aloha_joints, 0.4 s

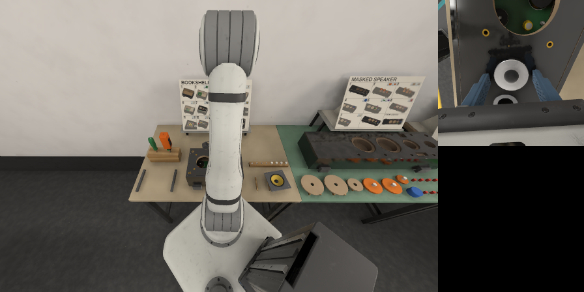R joints 47 20 144 0 15 73, 273 -227 144, 0 0 -100, 87 -50 0, 68. Torso joints 541. Base. Head -45 51. Camera -22 97 806, 45 -44 -78, -70 -71 0
[0.817, 0.352, 2.516, -0.004, 0.268, 1.280, 0.62, 0.541, 0.000, 0.000, 0.000, -0.780, 0.892]

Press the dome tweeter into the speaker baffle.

[0.817, 0.365, 2.517, -0.004, 0.254, 1.280, 0.26, 0.541, 0.000, 0.000, 0.000, -0.779, 0.892]
